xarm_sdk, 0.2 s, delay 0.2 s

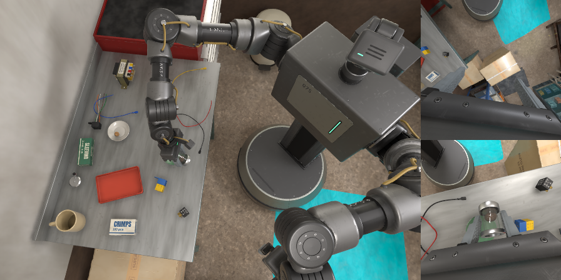R 542 -216 77, -2 31 -95, 75 63 19, 43. L 562 243 390, 0 0 -100, 0 100 0, 110. Base. Camera 641 106 1135, -20 -27 -94, -77 64 -2
right.set_servo_cartesian([541.6, -216.1, 77.5, 168.6, -13.8, 133.1])
right.set_gripper_position(335)
left.set_servo_cartesian([561.7, 243.1, 390.3, -180.0, 0.0, 180.0])
left.set_gripper_position(850)
base.move(0.0, 0.0, 0.0)

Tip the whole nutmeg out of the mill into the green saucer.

right.set_servo_cartesian([531.4, -232.4, 61.5, 168.8, -29.3, 128.4])
right.set_gripper_position(259)
left.set_servo_cartesian([561.7, 243.5, 390.3, -180.0, 0.0, 180.0])
